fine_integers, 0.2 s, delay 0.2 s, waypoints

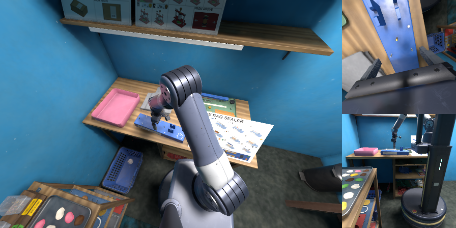R 390 355 887, 1 0 -100, -99 13 -1, 110. Base. Head 14 56. Camera 10 172 1603, 54 13 -83, 24 -97 0
38987,35488,88677,-20669,23559,-28,11000,0,0,0,2454,9769

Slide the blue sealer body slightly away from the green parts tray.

38993,35361,88696,-20669,23561,-26,11000,-1,1,-3,2445,9769
